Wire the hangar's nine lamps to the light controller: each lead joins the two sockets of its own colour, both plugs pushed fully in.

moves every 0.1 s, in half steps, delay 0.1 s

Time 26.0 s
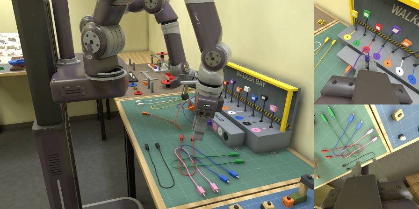C522 R529590408486599507489506401036e507472420 L563600528559559555568500427011e501505507

L552516488
L527508492
hold
L500498500501502498500
L499498502
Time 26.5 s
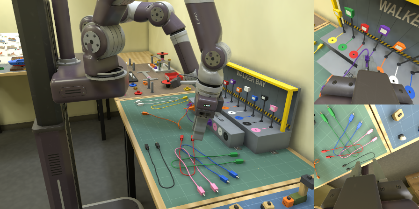C522 R529590408486599507489506401036e507472420 L573603527560558555567500426011e503511507

hold
L499500502
L502506501500500497500
L504512501501500496500
L502516501
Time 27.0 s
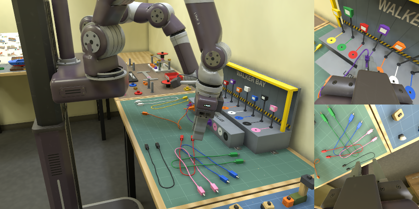C522 R529590408486599507489506401036e507472420 L574604527562556555567499426011e504513507

L500514500
L497514500
L497512500
L499508502
hold
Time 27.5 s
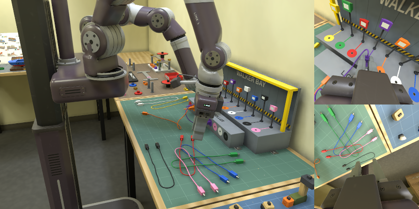C522 R529590408486599507489506401036e507472420 L574607527562555556567499426011e504517507

hold
hold
L499512502
L499516502
L499524502
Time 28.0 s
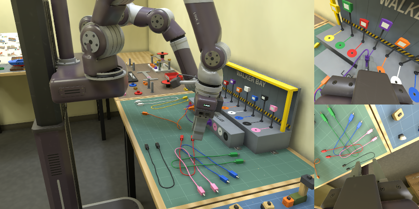C522 R528590408486599507489506401036e507472420 L574607527562554556567499426011e504518506

L499530502
L499532504
L502524504
hold
hold
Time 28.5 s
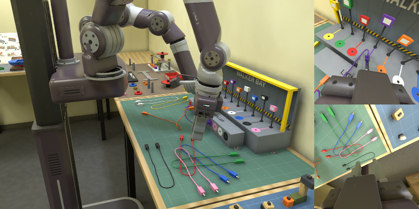C522 R528590408486599507489506401036e507472420 L574609527562554556567499426011e504519506

R517510522500498497500 L499506502
R536522543499494494500 L496500502496502502512
R558536563497492493500 L496498502
R572544575499490492500 L494494498
R578550580500490490500 L484480488
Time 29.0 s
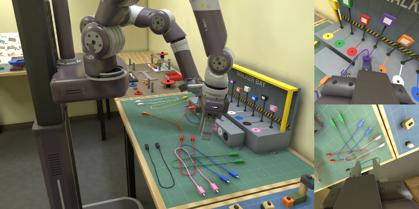C522 R540598421489599505495505400036e515478427 L574609526562556555567499426023e504518507

R581552579498492489500 L468466482499498502500
R582554575497492490500 L455452498493492503500
R584556572497492490500 L445444522487484505500
R578558563497492490500 L435448554483478507500
R566558552497492490500 L425456579483476507500
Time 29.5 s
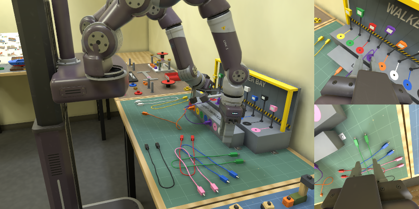C522 R562613440496600501503502400036e529495441 L562598529555563555573495432023e499500508

R545552534499494492500 L420466593483476507500
R523542519499496494500 L421472598485476507512
R510524510 L422476599488476506500
R503506502500500497500 L421478601491476506500
L423480602491478506500
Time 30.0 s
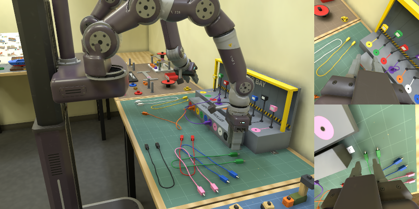C522 R569623445499600500506500400036e533505445 L541590554541573556586491449035e493484525

R497498500 L422484604491478506500
L424488603494478505500
L424488603495478504500
L426488602495480504500
L426488602497480505500
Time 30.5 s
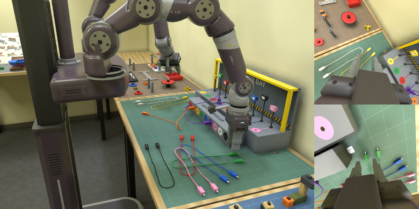C522 R569623445499600500506500400036e533505445 L521587581527578556594491466035e485476544

L424490603499480504500
L424492603500480503500
L424494603500480503500
L426494602500480503500
L427494603500480503500
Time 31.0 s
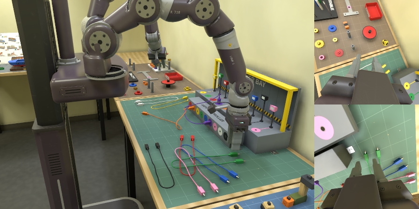C522 R569623445500600500506500400036e533505445 L501585609515579559598494483035e475474562

L426496602500480503500
L426496602503482502500
L427498600505482503500
L430502595505482503500
L438506584503482502500
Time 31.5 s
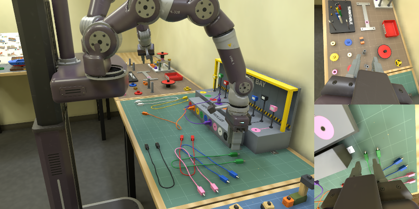C522 R569623445500600500506500400036e533505445 L482585635503579561600496500035e464476578

L453508563504488501500
L467510543504494501500
L481506521
L493500507500498500500
hold
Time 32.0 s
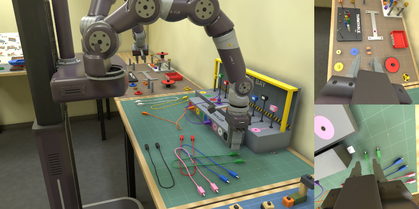C522 R569623445500600500506500400036e533505445 L474588645499578562600497505035e461480584

L498498499
hold
hold
R500498497
L498498496
hold
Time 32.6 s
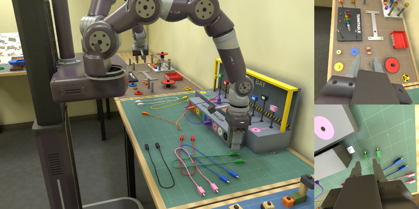C522 R569623445500600500506500400036e533505445 L474588645499578562600497506035e461480584

hold
hold
R500516500501496498490
R500534500502494497500
R501542498
R500540497500498497500
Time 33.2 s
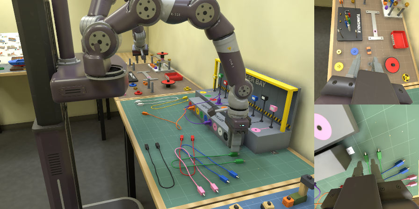C522 R569628445501600501508501400026e534510444 L474588645499578562600497506035e461480584

R498530499
R497516500 L498498499
R498504499500500500500
hold
hold
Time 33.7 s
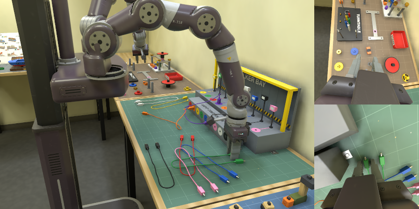C522 R569633445501600500509500400026e535514444 L475588645499578562600497506035e461480584

R498500499500500500474
hold
hold
hold
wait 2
R475486497
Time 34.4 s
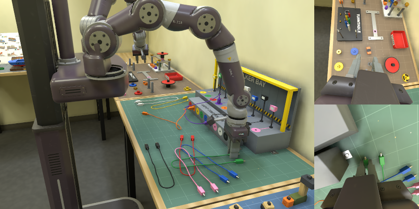C522 R569633445501600500509500400012e535514444 L475588645499578562600497506035e461480584

R451468497
R425450506502500501500
R405440521503498507500
R398438543504496512500
R402442566506496516500
